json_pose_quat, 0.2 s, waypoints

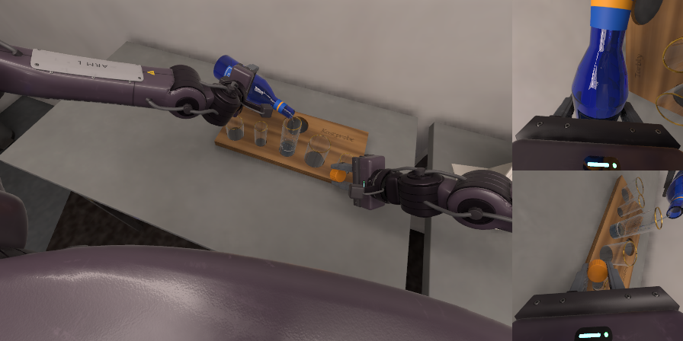R 443 -141 85, 49 50 -71, 71 24 66, 32. L 640 123 171, 89 -10 -45, -40 31 -86, 69. Base. Head 10 60. Camera 122 11 613, 49 9 -87, 17 -98 0
{"right": {"position": [0.443, -0.141, 0.085], "rotation": [0.083, 0.494, 0.783, 0.369], "gripper": 0.032}, "left": {"position": [0.640, 0.123, 0.171], "rotation": [0.398, -0.477, 0.704, -0.344], "gripper": 0.069}, "base": [0.000, 0.000, 0.000], "head": [0.175, 1.048]}

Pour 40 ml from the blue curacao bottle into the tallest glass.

{"right": {"rotation": [0.083, 0.494, 0.783, 0.368], "gripper": 0.000}, "left": {"position": [0.639, 0.124, 0.173], "rotation": [0.399, -0.477, 0.704, -0.344], "gripper": 0.053}}
